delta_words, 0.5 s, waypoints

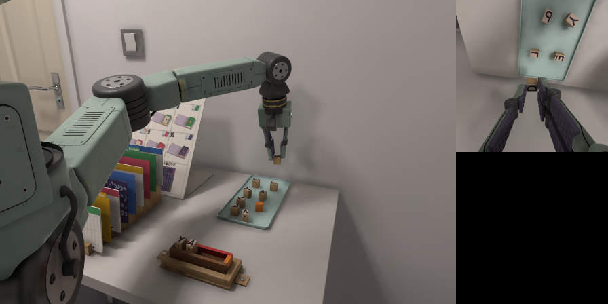R 143 275 793, 14 96 23, -96 7 28, 20. Base. Camera 387, 0 33 94, 100 0 0

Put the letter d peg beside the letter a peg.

R left 21 up 37 near 40 tipaway 6 ccw 35 tipright 23 close 3 B500500500
